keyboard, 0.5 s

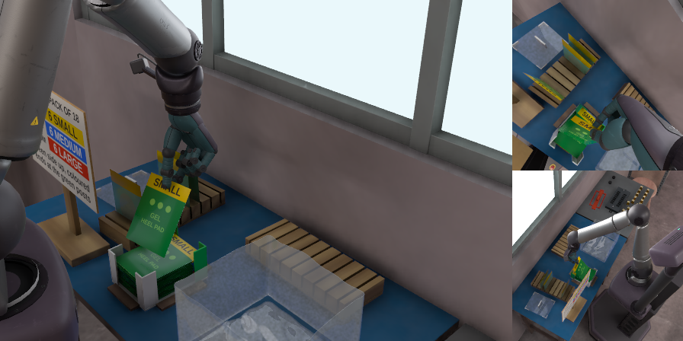R -146 532 938, -36 83 -44, 55 56 61, 0, tips 15 40 124, 16 54 125, 6 45 64, -11 42 58, -22 41 52. Base. Camera 707, 0 48 88, 100 -1 0

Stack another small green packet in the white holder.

> a12 f10 s14
